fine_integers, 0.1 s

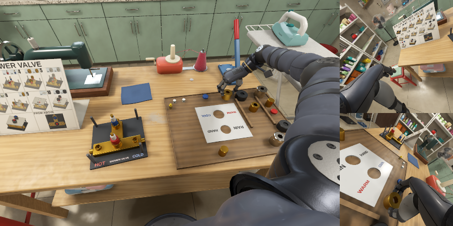R 479 -583 55, 0 0 -100, 44 90 0, 38, tips 16 19 124, 24 72 125, 6 72 125, -9 40 59, -21 40 54. L 291 465 314, 0 0 -100, -98 -18 0, 96, tips 15 12 123, 21 -106 124, 4 -106 125, -13 -107 122, -28 -104 102. Base. Head -30 50. Camera 117 -39 593, 56 -32 -77, -50 -87 0
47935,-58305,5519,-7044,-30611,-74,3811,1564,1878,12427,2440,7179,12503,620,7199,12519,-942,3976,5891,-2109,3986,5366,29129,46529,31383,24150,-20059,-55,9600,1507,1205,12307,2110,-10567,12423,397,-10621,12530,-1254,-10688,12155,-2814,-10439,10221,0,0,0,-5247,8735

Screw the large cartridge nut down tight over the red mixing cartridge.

48001,-54417,7603,-5432,-30934,-75,2312,1737,4211,11858,2275,6003,12216,598,6001,12122,-943,4074,5755,-2103,4071,5214,29112,46568,31367,24147,-20058,-47,9600,1504,1198,12309,2112,-10566,12424,395,-10619,12530,-1257,-10691,12154,-2816,-10437,10222,0,-1,-3,-5242,8735
